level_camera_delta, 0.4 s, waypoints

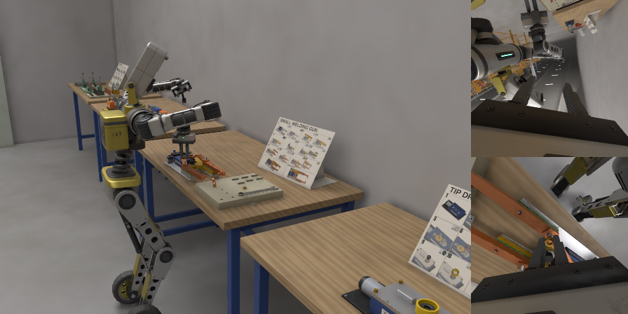R -262 704 2235, 0 100 -1, -99 0 14, 16. L -293 421 2529, 20 6 -98, 89 -43 16, 56. Base. Camera 1664, 0 30 95, 100 0 0

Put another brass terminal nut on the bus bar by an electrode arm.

R500505500500500500484 L500500500 B500500500
